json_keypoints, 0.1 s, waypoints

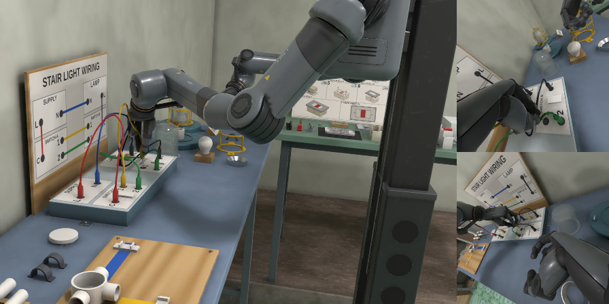R 371 -251 1003, -30 87 -39, 88 10 -46, 11, tips 17 27 108, 26 65 109, 6 44 75, -13 40 66. L 559 -66 950, 2 -3 -100, -45 89 -4, 0, tips 17 -39 123, 24 -49 124, 6 -59 125, -14 -43 56. Base. Camera 194 1232 1366, 10 -95 -30, -99 -12 6
{"right": {"points": [406.6, -355.1, 1049.6, 357.0, -252.1, 1009.8, 384.6, -249.2, 995.4], "thumb": [17.4, 26.8, 107.8], "index": [25.6, 65.5, 109.3], "middle": [5.6, 43.6, 74.5], "ring": [-13.1, 40.0, 66.3]}, "left": {"points": [556.2, -62.2, 1069.7, 554.7, -57.0, 949.4, 563.6, -74.9, 950.1], "thumb": [17.1, -38.6, 122.8], "index": [23.6, -49.0, 124.3], "middle": [5.6, -59.0, 124.7], "ring": [-13.5, -42.5, 56.3]}, "base": [0.0, 0.0, 0.000]}

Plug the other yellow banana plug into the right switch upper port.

{"right": {"points": [405.9, -355.0, 1050.3, 356.5, -252.0, 1010.1, 385.1, -249.2, 995.1], "index": [25.9, 65.5, 109.3], "middle": [5.6, 43.8, 73.1], "ring": [-13.3, 40.4, 65.8]}, "left": {"points": [548.7, -68.4, 1065.5, 552.5, -58.6, 945.5, 561.4, -76.5, 946.0], "thumb": [18.1, -49.8, 118.8], "index": [23.6, -43.6, 122.3], "middle": [5.6, -51.9, 121.6], "ring": [-13.4, -42.6, 56.2]}}
